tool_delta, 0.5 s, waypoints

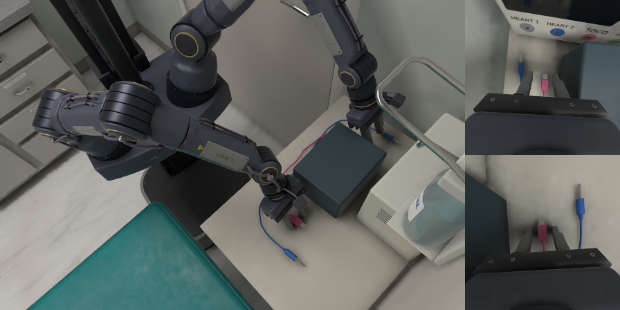R 34 901 284, 31 91 -29, -68 0 -73, 40. L 265 856 494, 30 91 -30, -71 0 -71, 40. Base. Camera 1717, -13 87 47, 99 15 0

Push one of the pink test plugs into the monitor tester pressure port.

R500500500500500500460 L500500500 B500500500
